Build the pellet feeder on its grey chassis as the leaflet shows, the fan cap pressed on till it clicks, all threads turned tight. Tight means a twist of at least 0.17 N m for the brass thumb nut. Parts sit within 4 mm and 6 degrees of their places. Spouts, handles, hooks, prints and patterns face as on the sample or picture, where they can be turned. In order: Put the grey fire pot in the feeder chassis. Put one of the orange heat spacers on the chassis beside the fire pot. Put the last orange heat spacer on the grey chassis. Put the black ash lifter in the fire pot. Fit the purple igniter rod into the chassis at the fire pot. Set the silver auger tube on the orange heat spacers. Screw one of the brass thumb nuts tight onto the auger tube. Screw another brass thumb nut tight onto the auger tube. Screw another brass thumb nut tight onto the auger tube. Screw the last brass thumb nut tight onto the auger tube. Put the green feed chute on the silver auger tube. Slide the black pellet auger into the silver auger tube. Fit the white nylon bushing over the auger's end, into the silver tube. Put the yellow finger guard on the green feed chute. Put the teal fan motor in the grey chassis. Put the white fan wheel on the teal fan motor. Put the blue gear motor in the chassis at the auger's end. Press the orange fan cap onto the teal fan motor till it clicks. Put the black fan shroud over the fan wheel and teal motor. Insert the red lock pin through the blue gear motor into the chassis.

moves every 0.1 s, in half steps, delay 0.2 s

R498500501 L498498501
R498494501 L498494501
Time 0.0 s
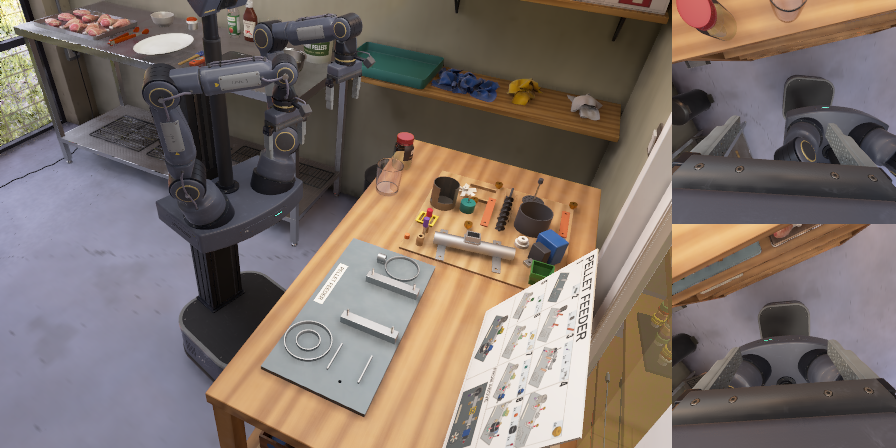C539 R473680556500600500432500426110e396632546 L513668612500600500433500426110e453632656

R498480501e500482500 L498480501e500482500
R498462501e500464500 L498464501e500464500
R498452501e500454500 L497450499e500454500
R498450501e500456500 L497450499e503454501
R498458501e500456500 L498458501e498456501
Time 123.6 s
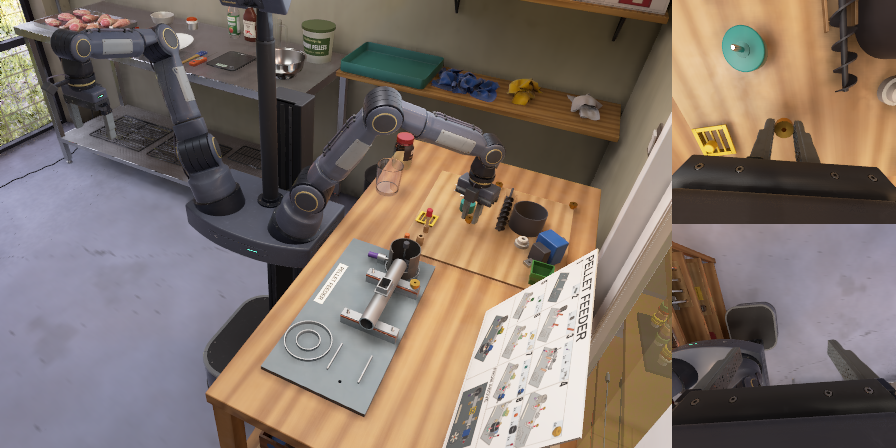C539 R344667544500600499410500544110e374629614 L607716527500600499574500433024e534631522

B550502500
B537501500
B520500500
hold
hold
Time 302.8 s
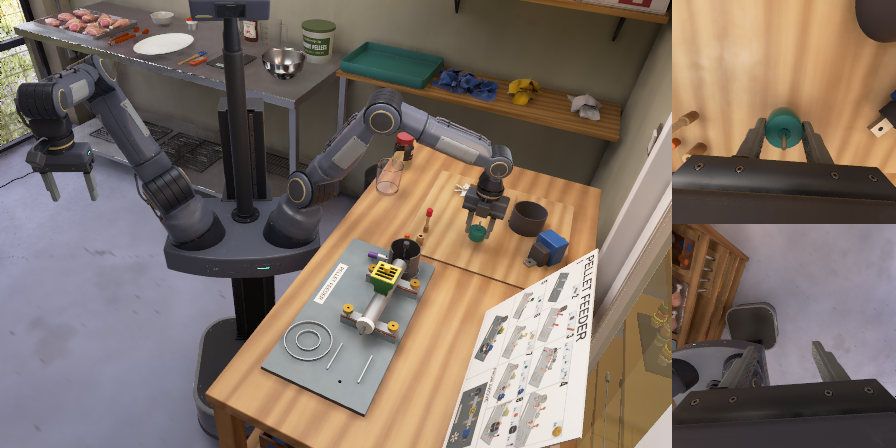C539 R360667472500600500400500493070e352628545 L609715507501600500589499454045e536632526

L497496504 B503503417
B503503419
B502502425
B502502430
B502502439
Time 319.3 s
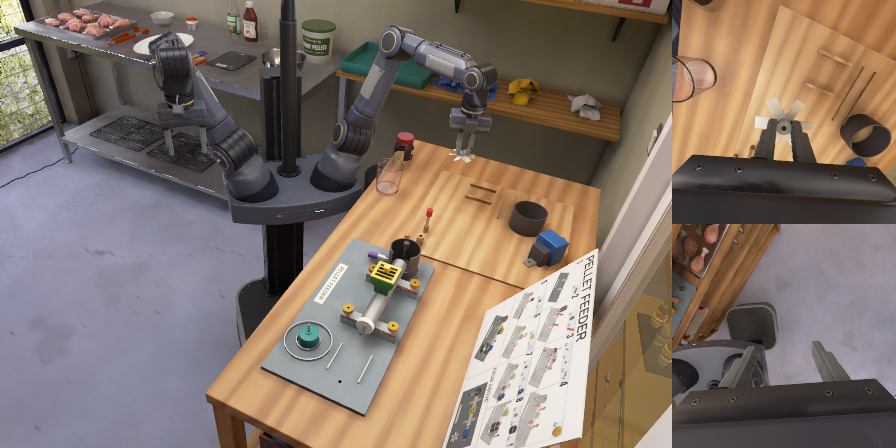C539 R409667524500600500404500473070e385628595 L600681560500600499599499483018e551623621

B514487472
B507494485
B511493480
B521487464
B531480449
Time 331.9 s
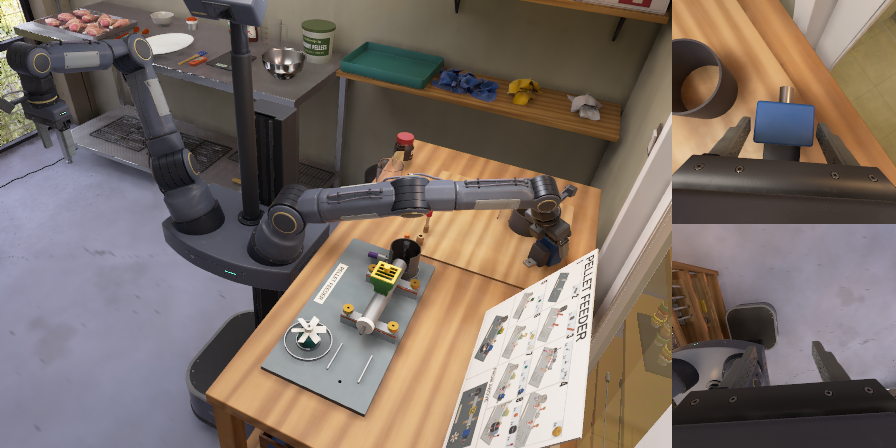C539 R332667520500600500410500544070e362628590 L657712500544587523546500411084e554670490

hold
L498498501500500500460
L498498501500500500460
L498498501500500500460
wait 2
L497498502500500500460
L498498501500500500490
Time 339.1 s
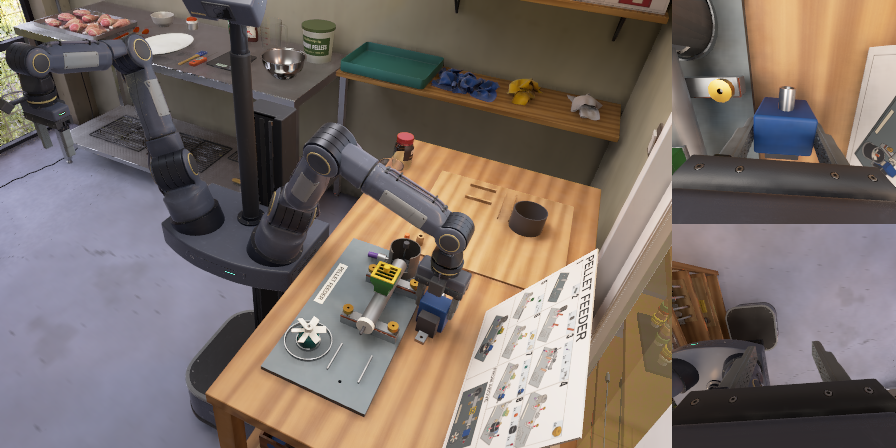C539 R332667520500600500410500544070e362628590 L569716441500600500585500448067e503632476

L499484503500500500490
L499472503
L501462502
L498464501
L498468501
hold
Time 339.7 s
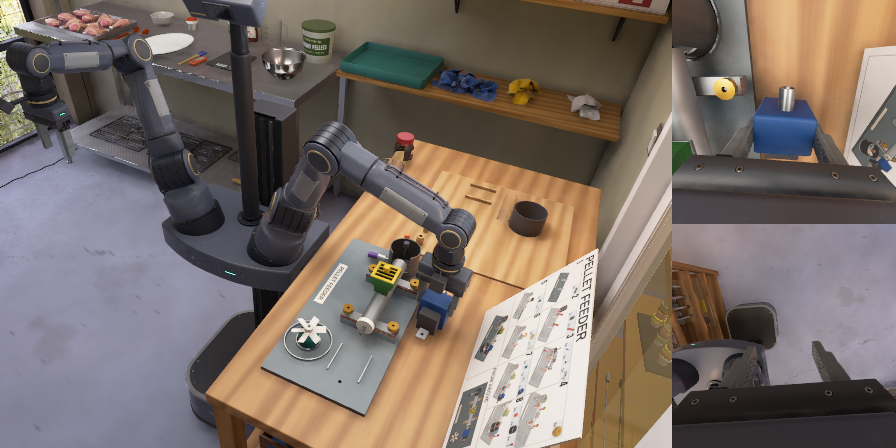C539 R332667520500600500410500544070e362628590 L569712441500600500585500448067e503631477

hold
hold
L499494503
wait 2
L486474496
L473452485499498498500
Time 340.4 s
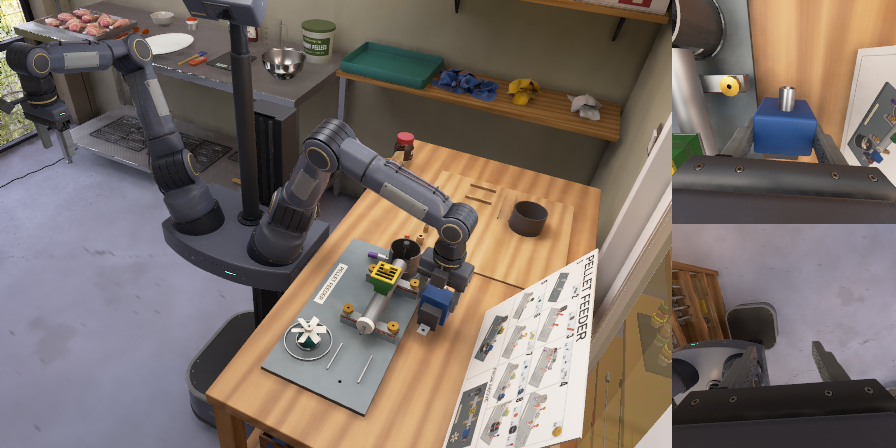C539 R332667520500600500410500544070e362628590 L569709441500600500585500448067e503630478

L458428473497498499500
L450416468498496501500
L444408465
L444408465
L442412462498496501500
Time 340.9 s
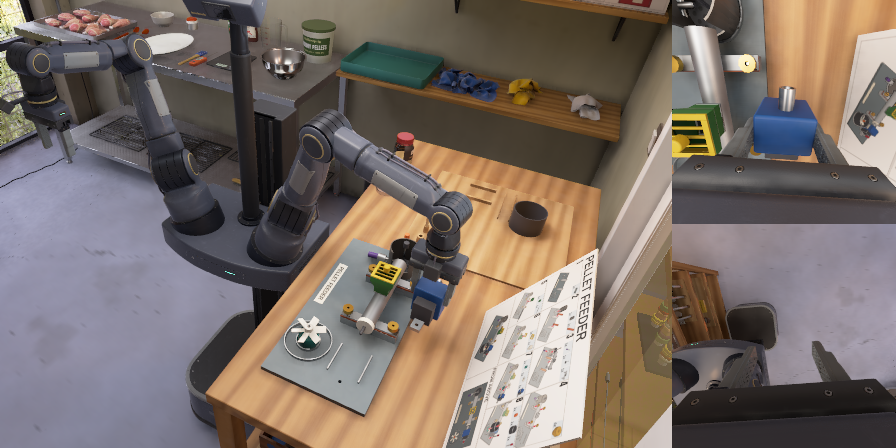C539 R332667520500600500410500544070e362628590 L561698436500600500586500449067e500627484

L435424458
L428470453500496500500
L421514448500496500500
L419542445498496501500
L420548447498496501500e464506472
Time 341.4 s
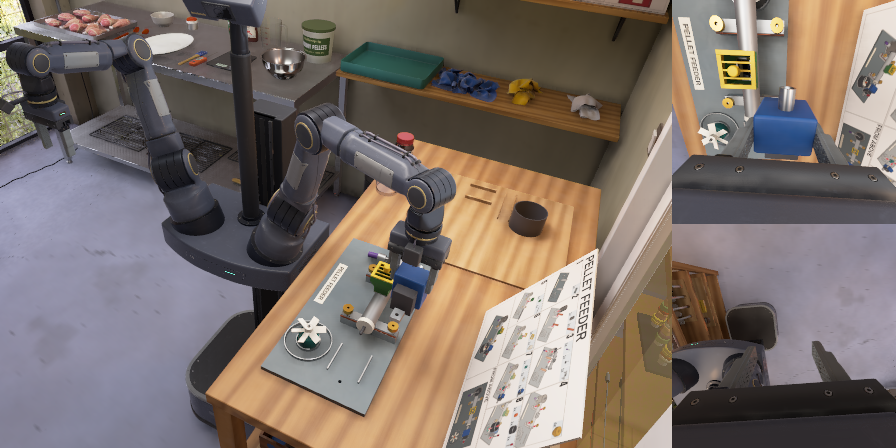C539 R332667520500600500410500544070e362628590 L546680425500600500588500452067e497625486

L421550450499496503500e461508467
L426554454
L436562460498496501500
L450568468
L465560478
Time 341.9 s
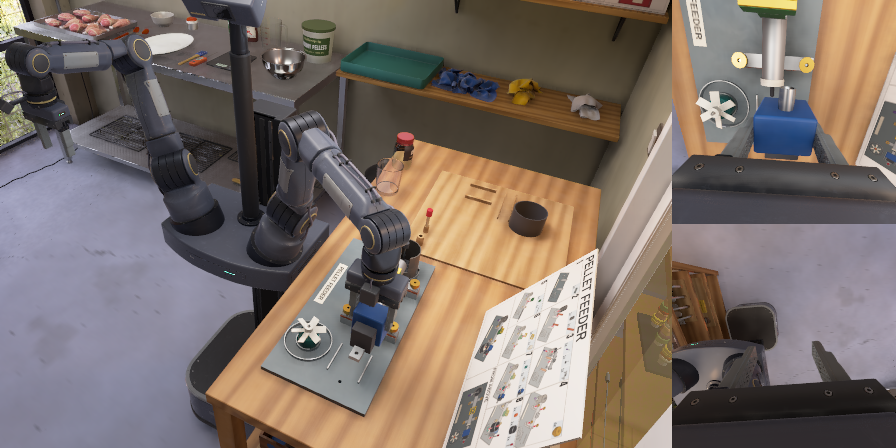C539 R332667520500600500410500543070e362628590 L526695411499600499589501455067e488627479

L481542490
L492520498
hold
hold
hold
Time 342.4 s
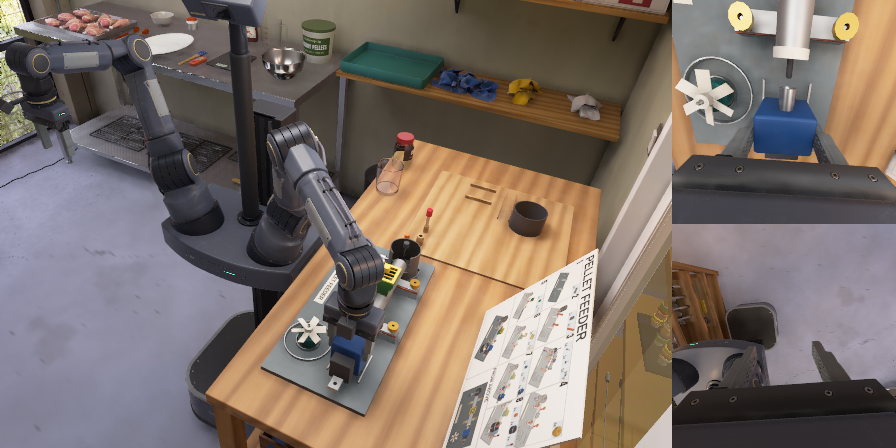C539 R332667520500600500410500544070e362628590 L517709405499600499590501456067e484629473

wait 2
L498498501500498500500
L497504499
L497508499
L499508503
L500504504
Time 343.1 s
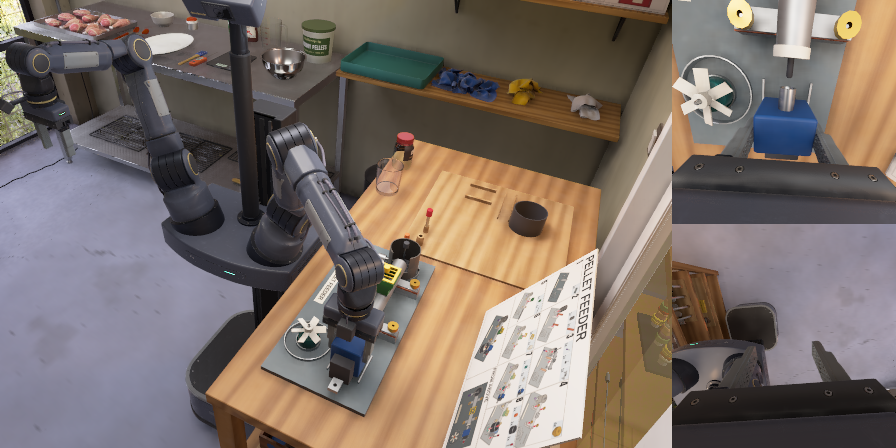C539 R332667520500600500410500544070e362628590 L517710405499600499590501457067e483630472

hold
hold
L503492510
L507492517
L508492523
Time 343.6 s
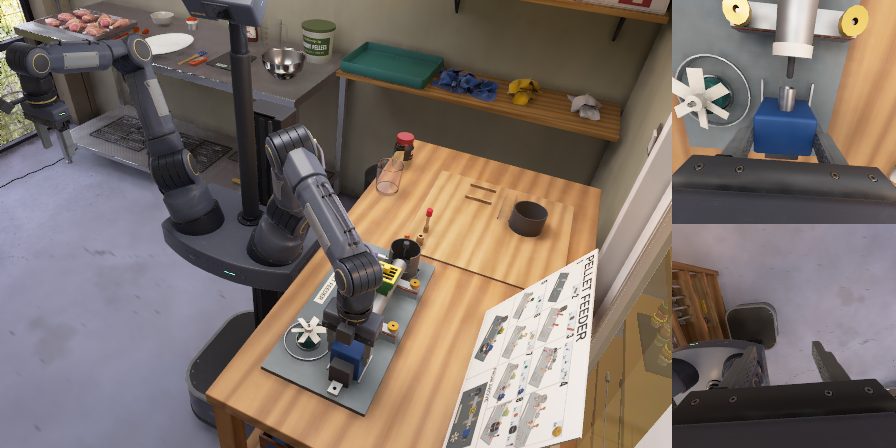C539 R332667520500600500410500544070e362628590 L517713405499600499590501457067e483630471

L508492523
L508492523
L509492520
L505492513
L501492506
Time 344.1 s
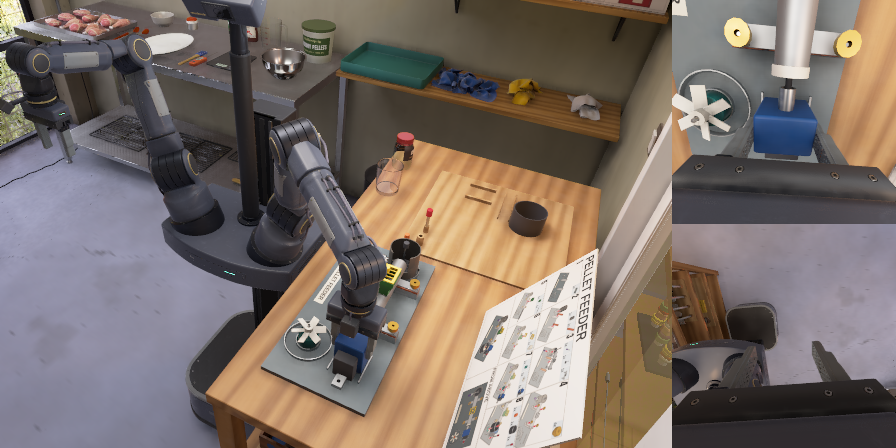C539 R332667520500600500410500544070e362628590 L519713410499600499590501457067e485628475

hold
hold
L499494503
hold
L499496503
hold
hold
L499500503500500500512
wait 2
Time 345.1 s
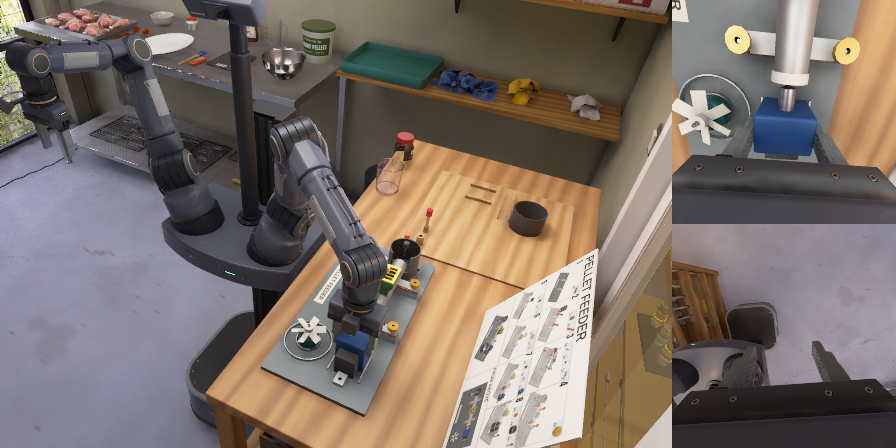C539 R332667520500600500410500544070e362628590 L520713410499600499590500457067e485628476

hold
hold
hold
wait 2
L501476502
L502452503
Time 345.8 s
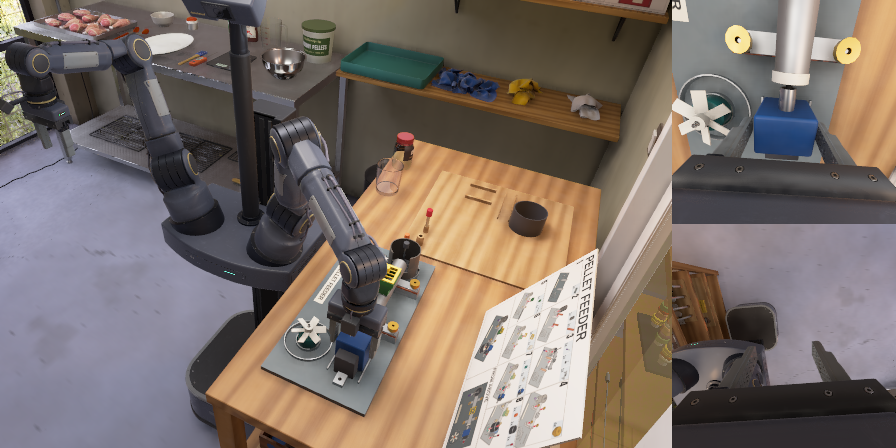C539 R332667520500600500410500544070e362628590 L520713410499600499590500457079e485628476

L509436511
L515436523500496500460
L532440549500490500460
L545448571500484500460
L548458577500484500500
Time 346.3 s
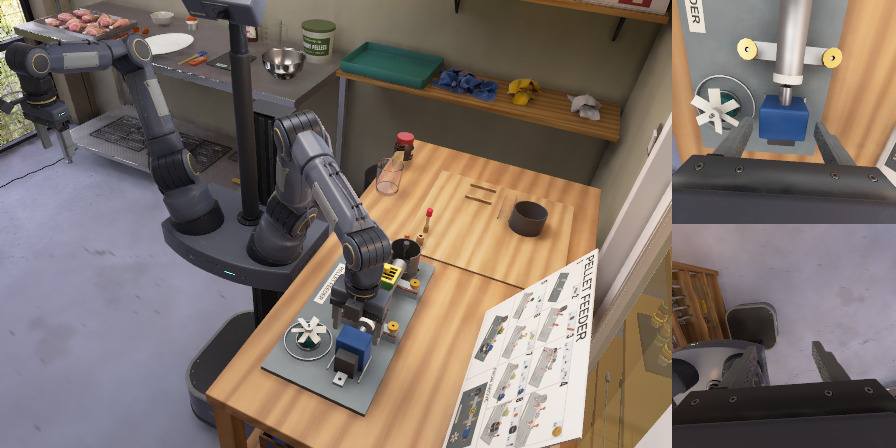C539 R332667520500600500410500544070e362628590 L521702412499600499591500458079e487626481

L543462572500486500500
L540468567503486501467e622516599
L546468573503484501500e637536604
L553466583502482499500
L555470593499480498500
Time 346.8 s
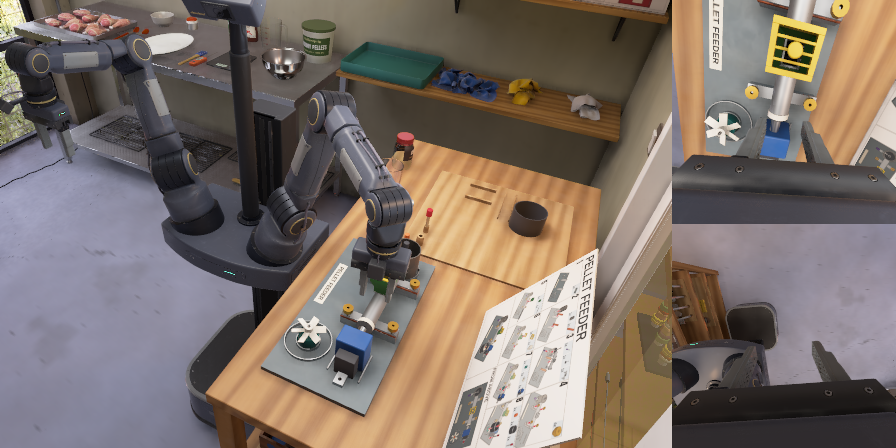C539 R332667520500600500410500544070e362628590 L531691430499600499595501470039e508623504

L550482601500480500500
L547496604502480499500e501512587
L544506606502480499500e480504582
L539516606502480499500e469502579
L536522606503480501500e471508576
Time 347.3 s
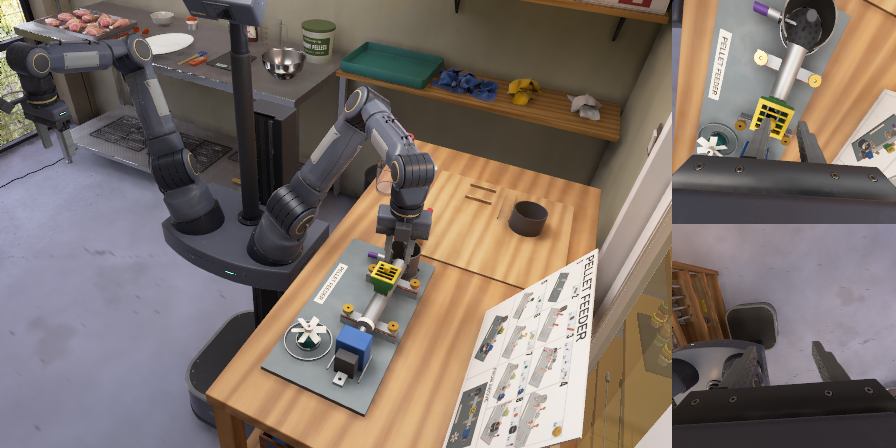C539 R332667520500600500410500544070e362628590 L545686453499600498599500486033e525632529

L535524604503480501500
L534524605500480500500
L532524606500480500500e465514568
L527524606502478499500e452506554
L524524604502478499500
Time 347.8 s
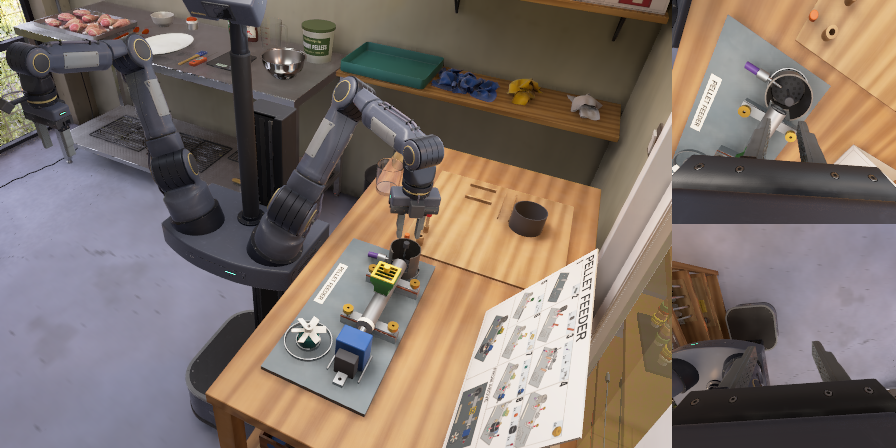C539 R332667520500600500410500544070e362628590 L554691480500600499600500504033e517635549

L521526607502478499500
L521534603500480500500e466524554
L518546593500482500500e475526549
L513570568500486500500e488524536
L508586543503492501500e500520525
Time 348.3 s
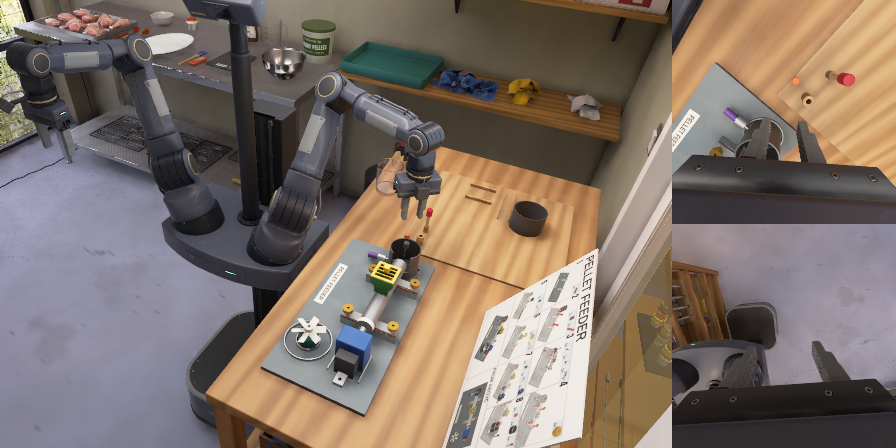C539 R332667521500600500410500544070e362628590 L560699507500600499597500523033e506639564

L504580516e511516512
L502558503e512512505
L500532500e506506503
L499510498
hold
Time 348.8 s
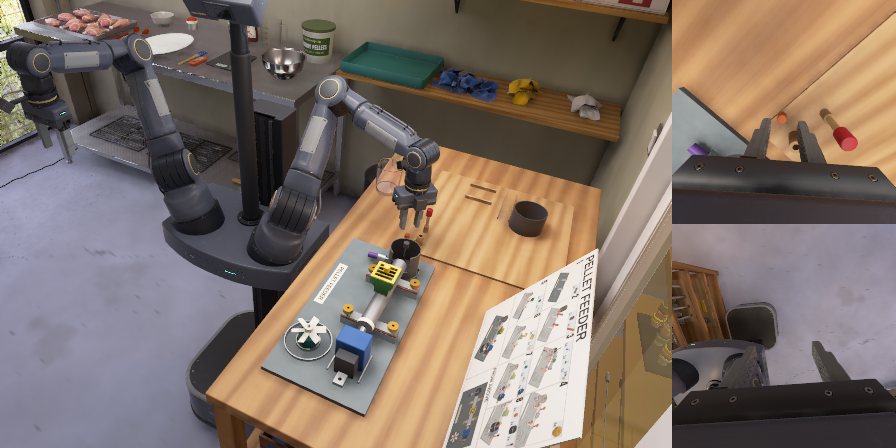C539 R332667521500600500410500544070e362628590 L562717518500600500596500530033e506644570

hold
hold
hold
L501500497
hold
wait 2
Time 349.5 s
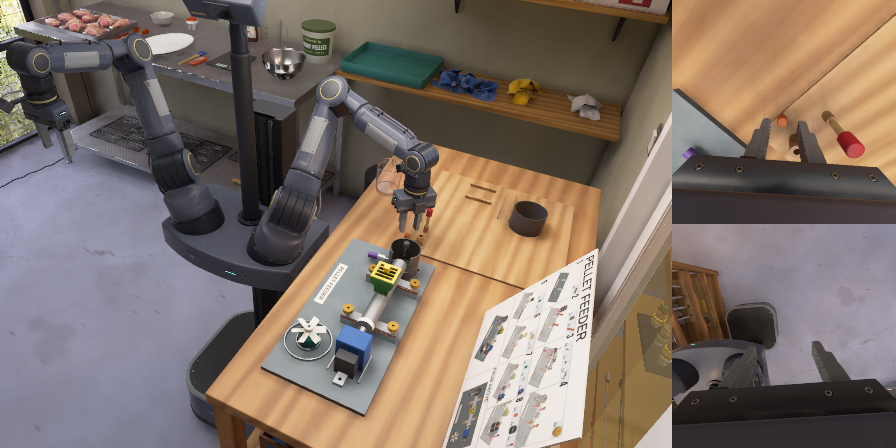C539 R332667521500600500410500544070e362628590 L562718517500600500596500530033e507644570

L498512497499498498500
L497524495
L498530497
L499524498
L497516499
L499506498
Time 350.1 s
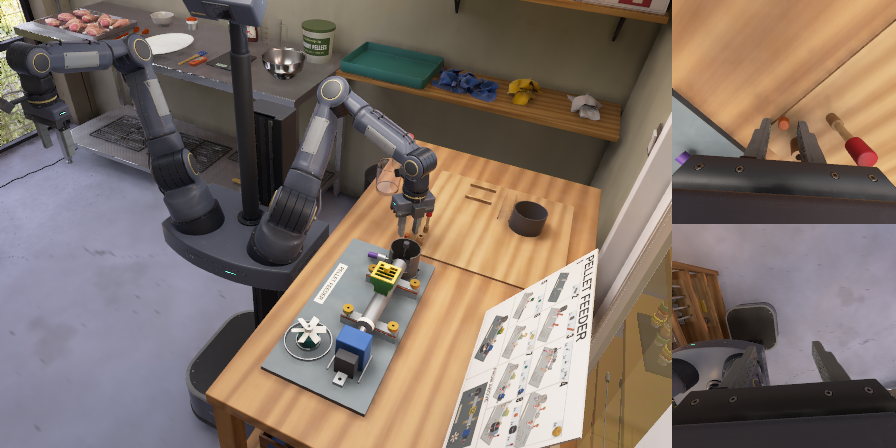C539 R332667521500600500410500544070e362628590 L562722517501600500595500530033e507644570

hold
hold
L500498500500500500467
hold
hold
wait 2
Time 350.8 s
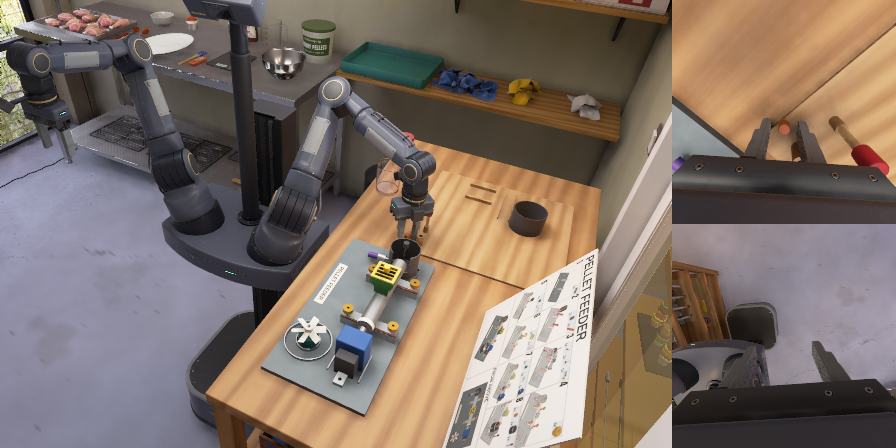C539 R332667521500600500410500544070e362628590 L562724517501600500595500530033e508644570

hold
L499496498
L499478498e497500502
L500454496500502500500e491496500
L496430477500510500500e495488491
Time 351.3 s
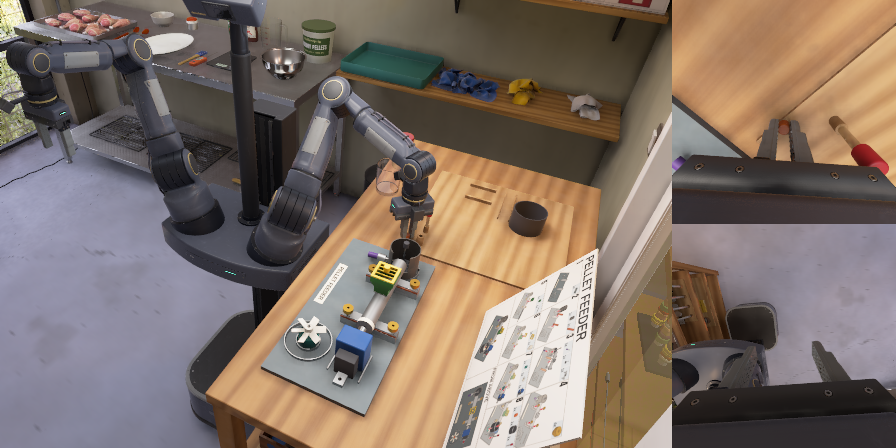C539 R332667521500600500410500544070e362628590 L562723517500600500595500530014e508644570

L491420452501522502500e506484478
L488424426501532502500e523484467
L485430408500540500500e537484459
L483436400500544500500e542482451
L479440397500548500500e543482446
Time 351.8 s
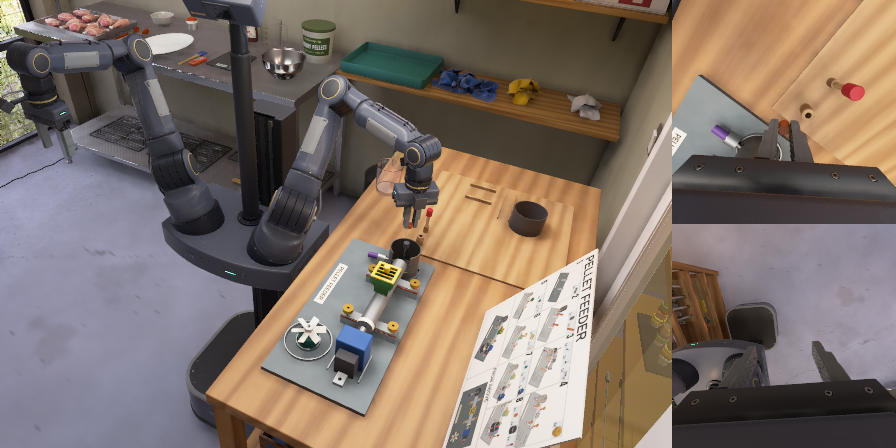C539 R332667521500600500410500544070e362628590 L560706506500600500599500514014e509641566

L473450398498548501500e541486443
L465456396498548501500e538484437
L457464395500548500500e533484433
L450468395500550500500e528482427
L445470398498548501500e521482426
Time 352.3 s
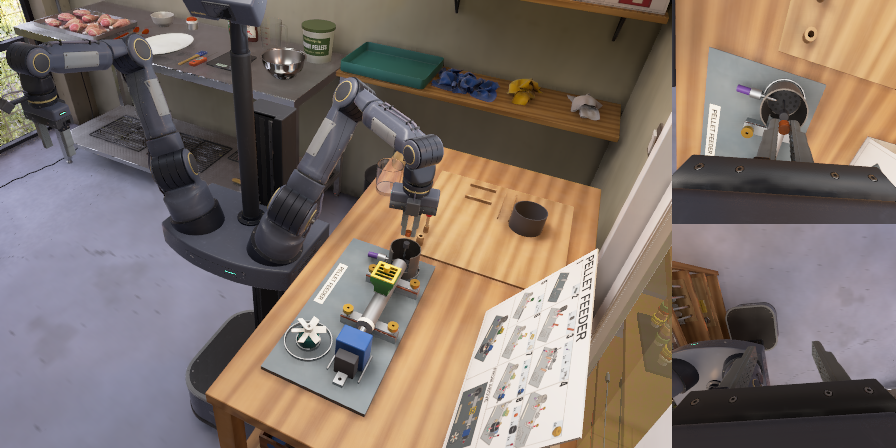C539 R332667521500600500410500544070e362628590 L553692480500600500596500472014e519637552

L441472403498548501500e512482424
L435476406500548500500e505482424
L430486408500548500500
L423502412498548501500
L420520419498548501500
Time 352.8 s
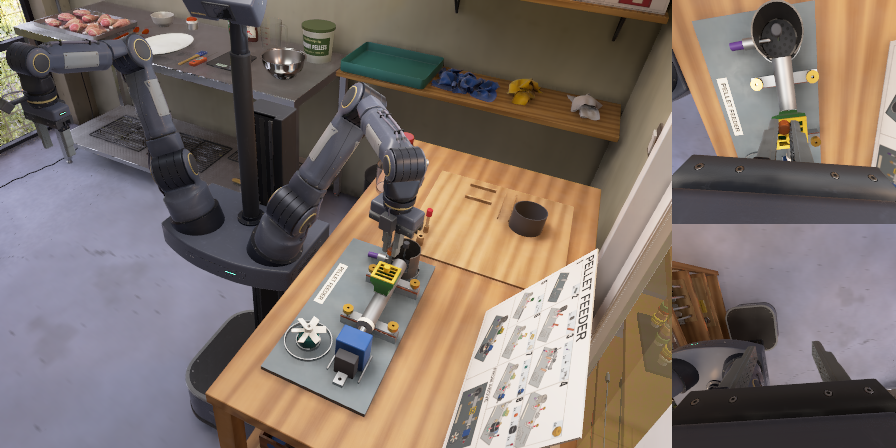C539 R332667520500600500410500544070e362628590 L539685454500600500575500434014e523632533

L416534428498546501500
L412544437498544501500
L409548444498544501500
L411548447500544500500
L412548449500542500500
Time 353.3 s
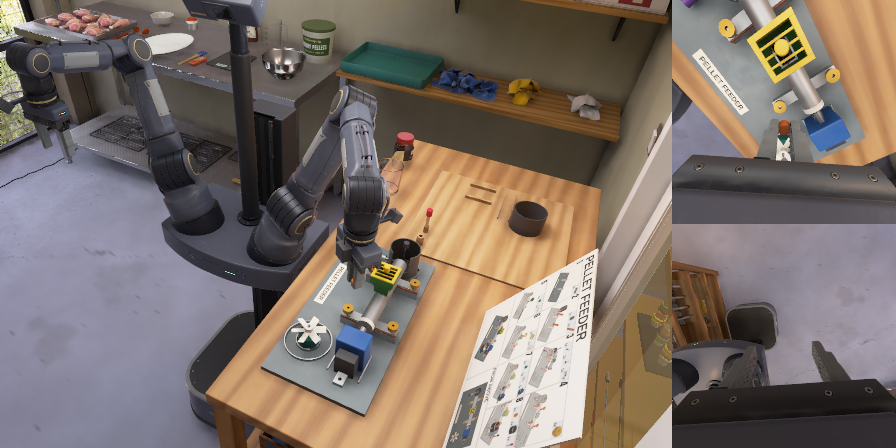C539 R332667520500600500410500544070e362628590 L517693435499600500542500409014e516626514

L414548450498540501500
L436544463498530501500
L462536478498520501500
L484520493
hold
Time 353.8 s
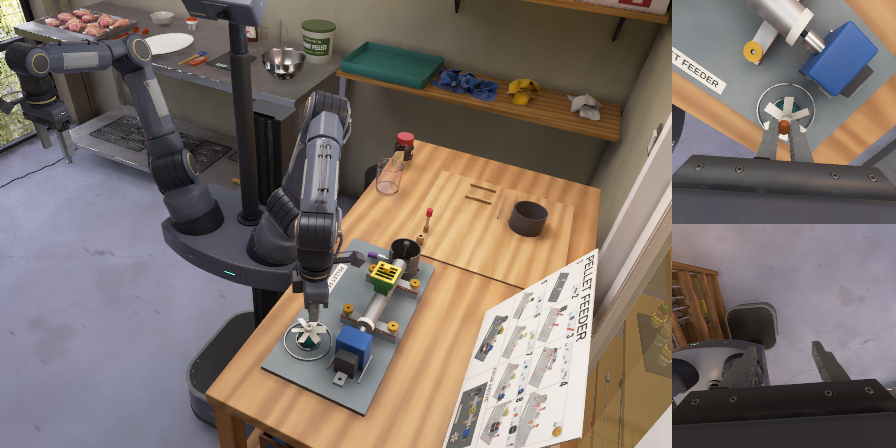C539 R332667520500600500410500544070e362628590 L497705422500600500511500401014e501622498

L501500502
hold
hold
L501506502501500497500
L501512502
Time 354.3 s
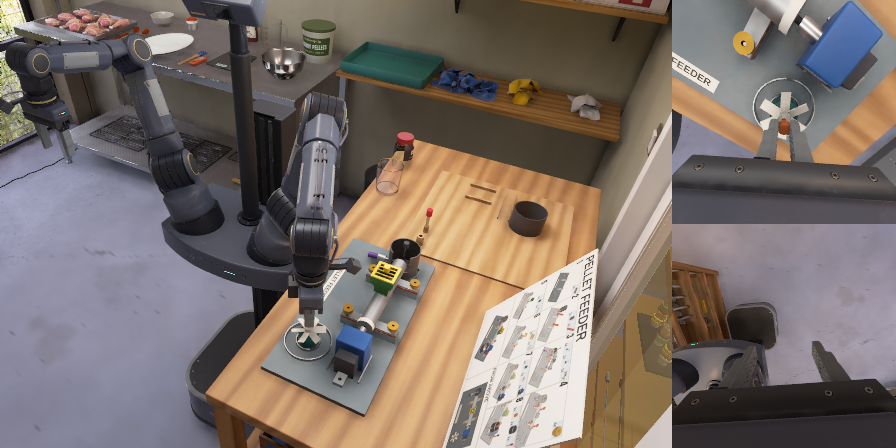C539 R332667520500600500410500544070e362628590 L496707422499600499508499400014e499622496

L501516502501500497500
L501514502
L501514502
L501512502
L501516502
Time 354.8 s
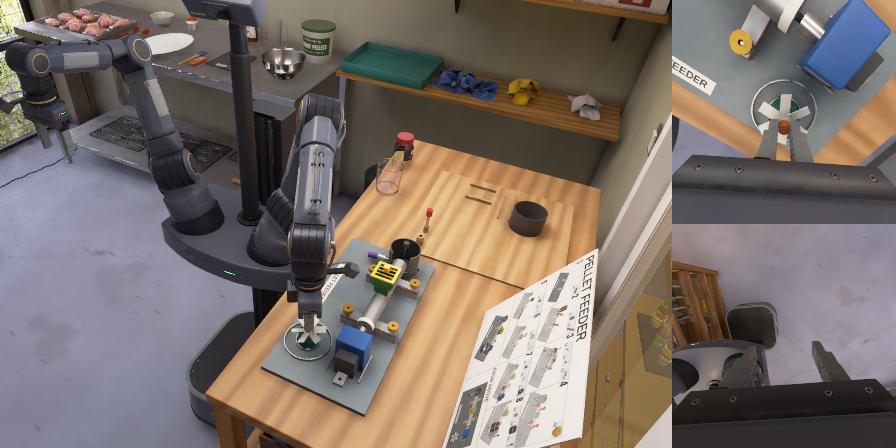C539 R332667520500600500410500544070e362628590 L496710421501600500508500400014e497622494

L501520502
L501526502
L501530502
hold
hold
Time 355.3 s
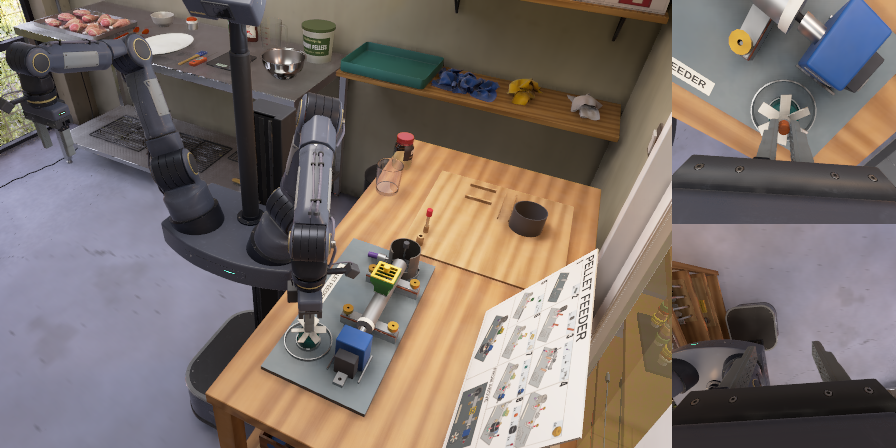C539 R332667521500600500410500544070e362628590 L496710421501600499508499400015e497622494

hold
hold
L501514502
L501506502
L501498502
L501490502
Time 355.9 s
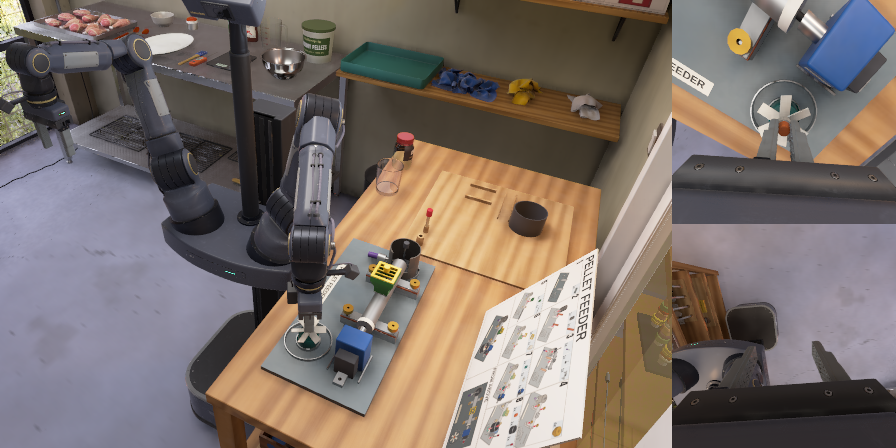C539 R332667521500600500410500544070e362628590 L496711421501600499508499400014e497623494

L501488502
L501488502
L501492502
hold
hold
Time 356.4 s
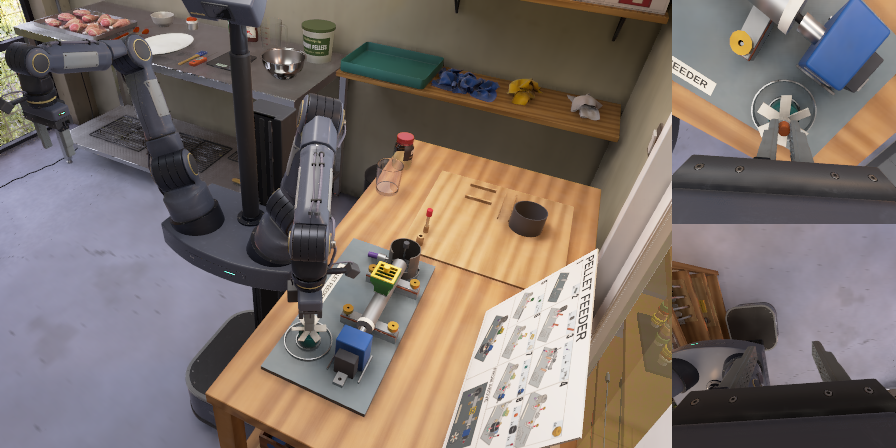C539 R332667520500600500410500544070e362628590 L496709421501600500508500400014e497623494

hold
L499502503
L499506503
L501506502
hold
hold
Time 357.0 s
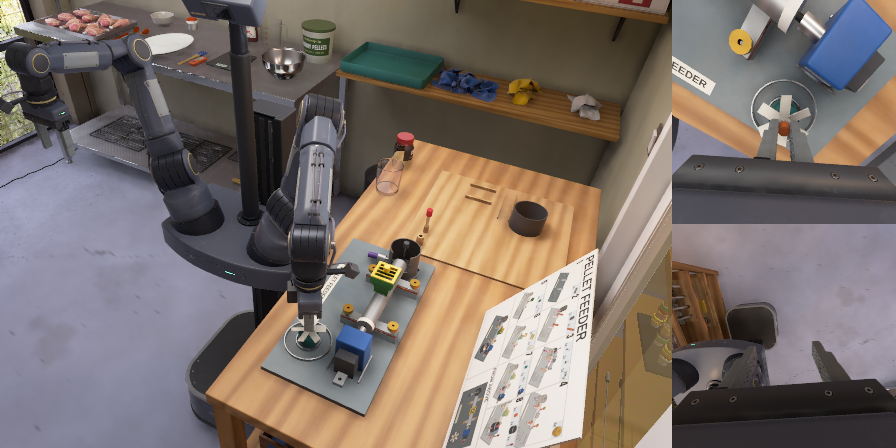C539 R332667520500600500410500544070e362628590 L496710421501600500508500400014e497622494

hold
L501498502500500500514
hold
hold
hold
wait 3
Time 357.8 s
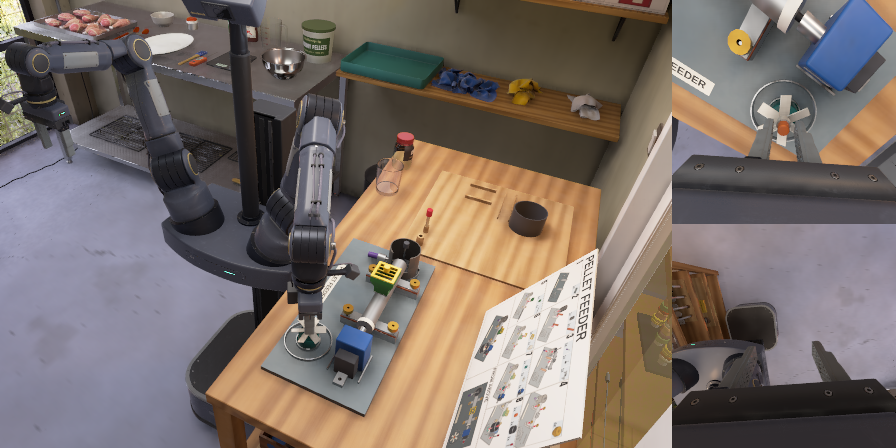C539 R332667520500600500410500544070e362628590 L496710421501600500508500400028e497623494

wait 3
L500500504
hold
hold
L502498503
hold
L501496502
L501476502
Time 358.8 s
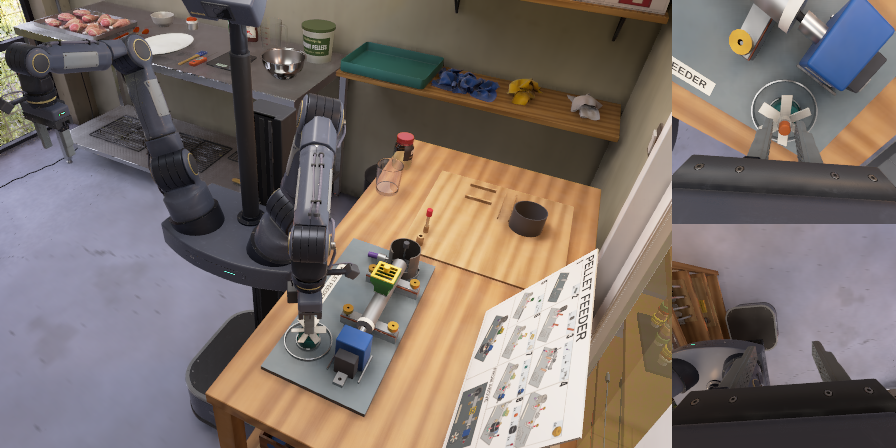C539 R332667520500600500410500544070e362628590 L496710422501600500508500400028e497622494

L502454499500500500495
L511444478498502501500
L519452453e463502466
L531468425
L540482404500502500500
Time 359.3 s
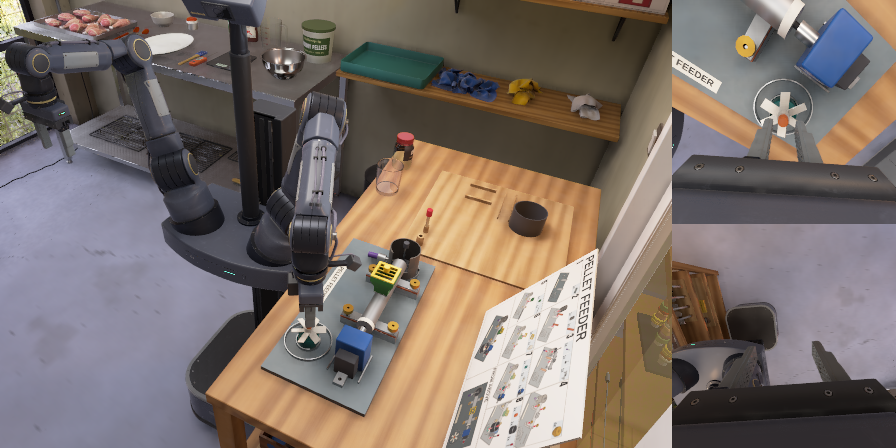C539 R332667520500600500410500544070e362628590 L497703420501600499508499400023e498622495

L545498397
L542506403500504500500
L537508422
L525506447
L514502472498500501500
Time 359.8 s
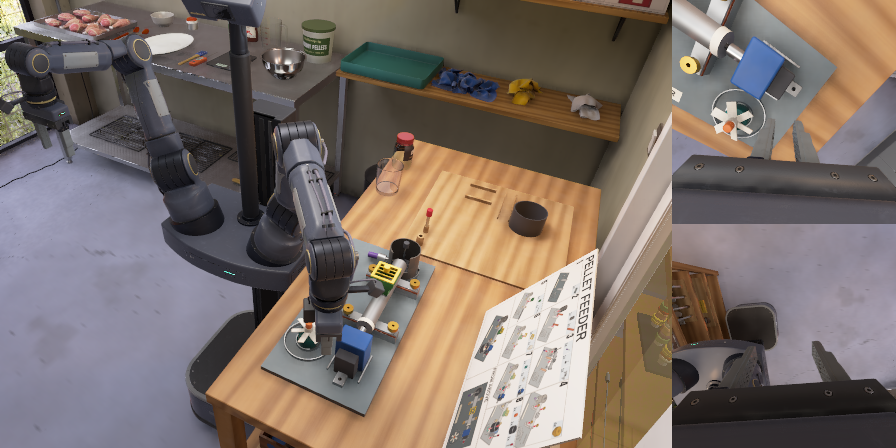C539 R332667520500600500410500544070e362628590 L506699397501600500506500400023e485630472

hold
hold
hold
hold
hold
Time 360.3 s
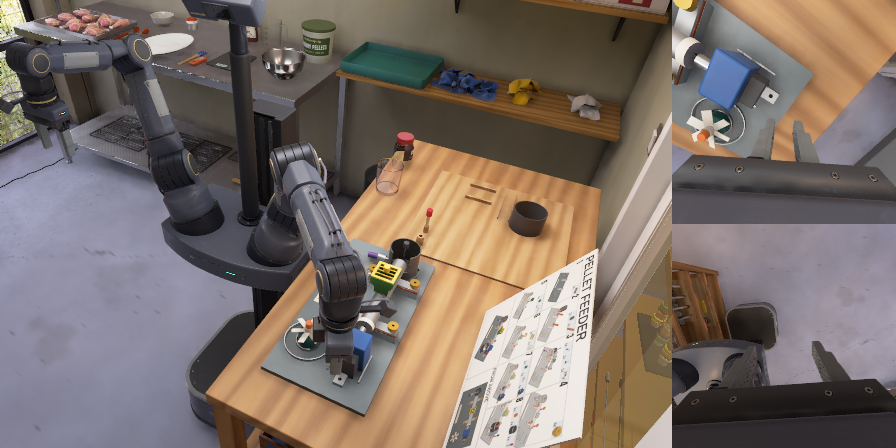C539 R332667520500600500410500544070e362628590 L509700390500600500505500400023e485636464

L501496502
hold
hold
hold
B497500505
B489501518
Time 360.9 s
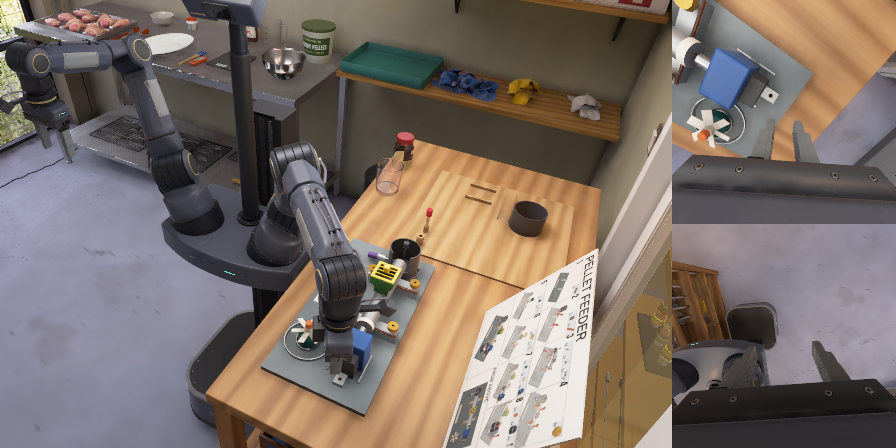C539 R332667520500600500410500544070e362628590 L509700389500600500505500400023e485636464

B478501536
B467501553
B461501562
B462501562
B466501556
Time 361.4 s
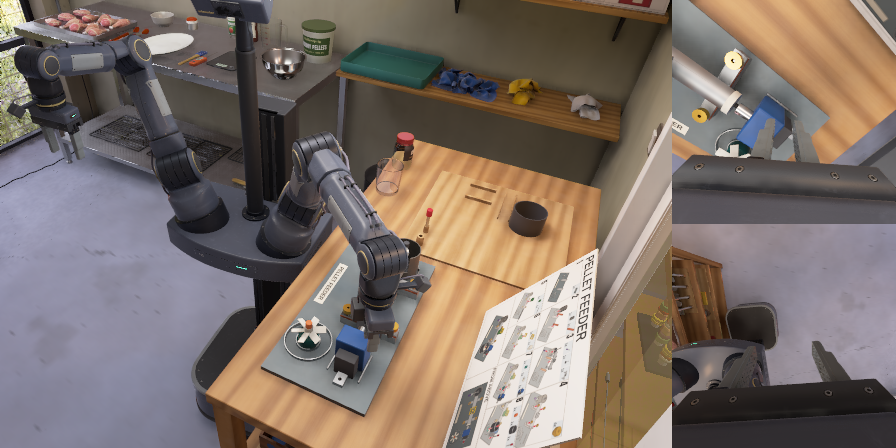C539 R341667517500600500406500533070e363629590 L532700407501600500516500401023e497635476

B474501543
B485501525
B493501513
B489504520
B479507537
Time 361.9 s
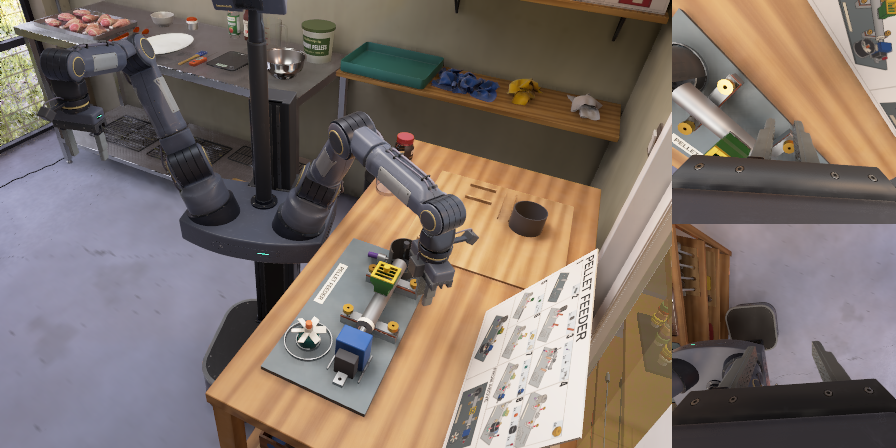C539 R353667515500600500402500518070e364628589 L559700435500600499531499405023e516636500

B469510554
B463511563
B464511561
B468510554
B477508541
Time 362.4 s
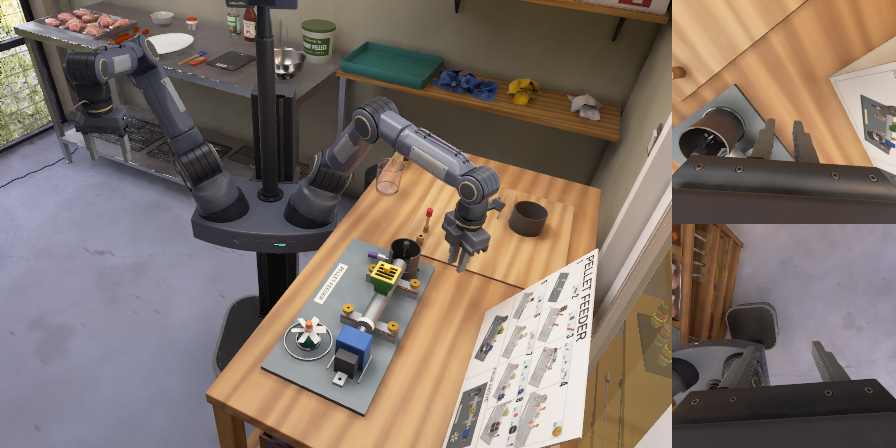C539 R370667512500600500400500502070e368629588 L586700467500600500546500411023e531635521

B487504523
B494503513
B490507521
B480513539
B471518555
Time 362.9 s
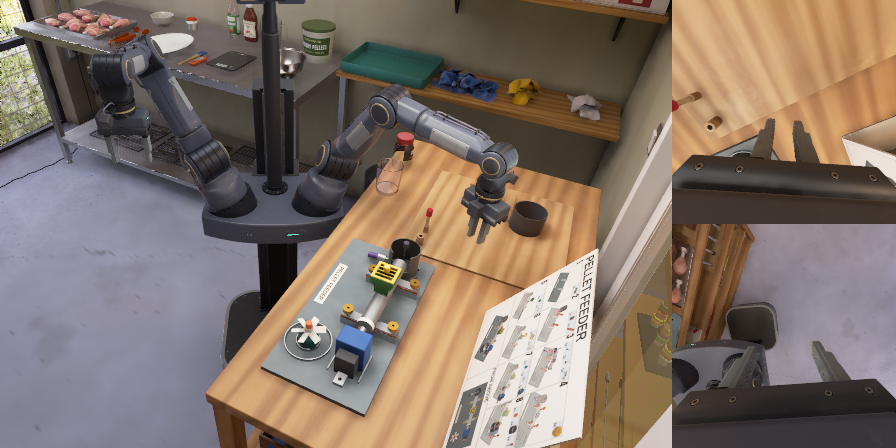C539 R381667511500600500400500491070e372628587 L600700490500600500555500417023e542636541

B467520562
B468520561
B472517553
B480512539
B489506521
